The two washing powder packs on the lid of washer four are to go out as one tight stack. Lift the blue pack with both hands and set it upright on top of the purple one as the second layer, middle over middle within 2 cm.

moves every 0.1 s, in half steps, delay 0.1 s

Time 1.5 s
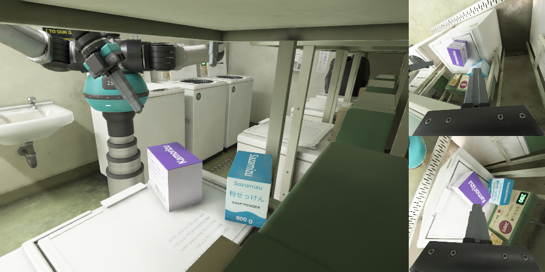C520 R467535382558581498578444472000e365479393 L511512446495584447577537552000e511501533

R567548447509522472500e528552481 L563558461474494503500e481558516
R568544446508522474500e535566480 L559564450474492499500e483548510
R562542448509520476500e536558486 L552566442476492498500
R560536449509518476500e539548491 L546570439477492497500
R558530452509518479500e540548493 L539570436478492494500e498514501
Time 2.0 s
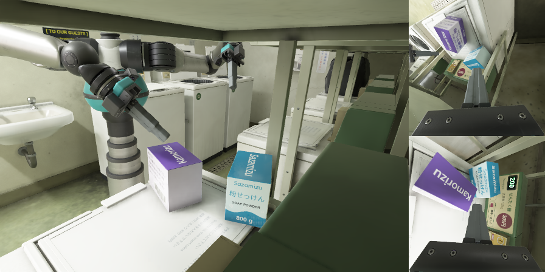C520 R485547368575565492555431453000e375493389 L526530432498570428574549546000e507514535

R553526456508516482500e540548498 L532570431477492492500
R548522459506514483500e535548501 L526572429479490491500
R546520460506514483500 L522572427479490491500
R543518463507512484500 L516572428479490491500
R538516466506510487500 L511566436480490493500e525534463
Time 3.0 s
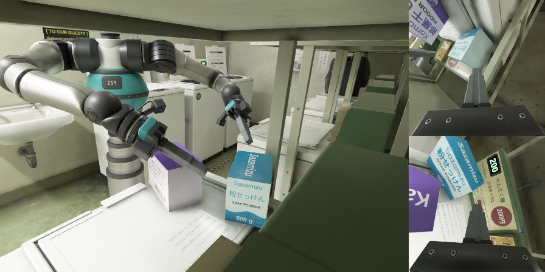C520 R504555352586548483528427438000e392514391 L533560402515543411575554538000e514529523

L500502500
hold
R499500498
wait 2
R500498500 L500498500
Re499500498 Le501508502
R500498500e498504497 Le501514502
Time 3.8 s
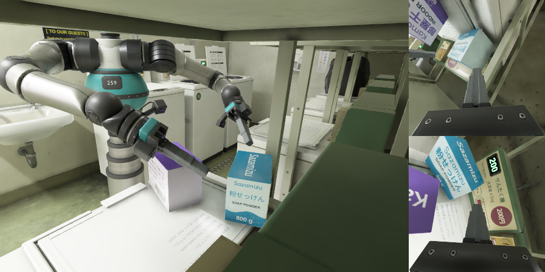C520 R504555352586548482528427438000e392514391 L533560402515543411575554538000e514530523

Re496508498 Le501516502
Re496508498 Le504516502
R500498500e496510498 Le504520502
Re496510498 Le504522502
Re496510498 L500496500e505522501
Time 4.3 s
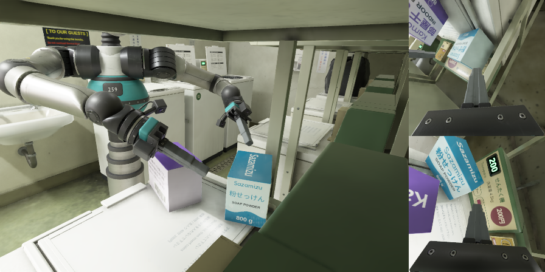C520 R504555352586548482528427438000e391516390 L534560402515543411575554538000e515534523

Re496514498 L498498501e505526501
Re497516499 Le504530500
Re497516499 Le503530498
Re497514499 Le503526498
Re498512501 Le506524499
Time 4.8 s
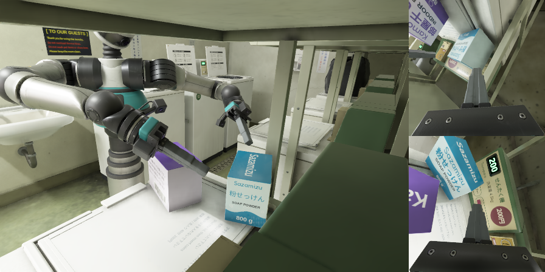C520 R504555352586548482528427438000e391520390 L533560402515543411575554538000e516542523

Re498516501 Le505530497
Re498518501 Le505530497
Re498516501 L500500500e505528497
R500502500e499516503 Le505528497
Re501512502 Le505520497
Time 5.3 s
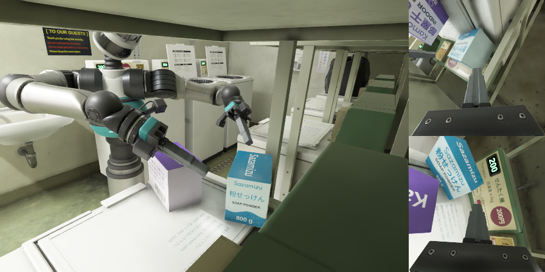C520 R504555352586548482528427438000e390525390 L533560402515543411575554538000e518550522

L500500500
hold
hold
hold
hold
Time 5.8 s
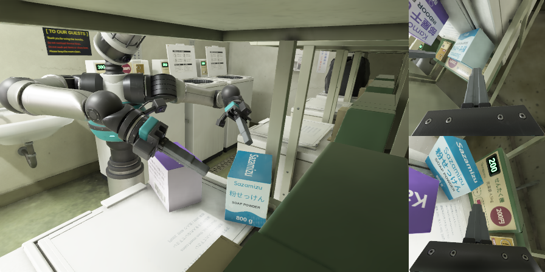C520 R504555352586548482528427438000e391525390 L533560402515543411575554538000e518551521

hold
R513508499496498500500 L502508492498500501500
R527516498491496501500 L506516483498502504500
R544526496490496503500 L512522472496502505500
R552530493490496503500 L514526469
R554528494 L515526470498500501500e516500477
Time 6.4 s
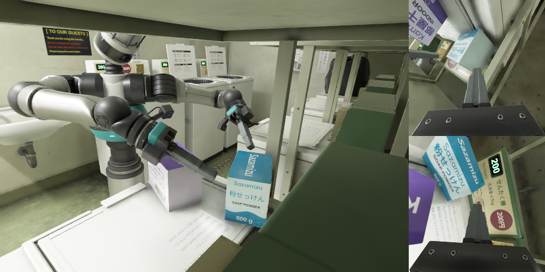C520 R511559351586548482531424443000e401530393 L535564398513541410574556537000e521550518

R544524493 L511520475e513504479
R534518494 L508514482
R524514498 L508512486
R517510506 L503508485
R512506514 L498502480
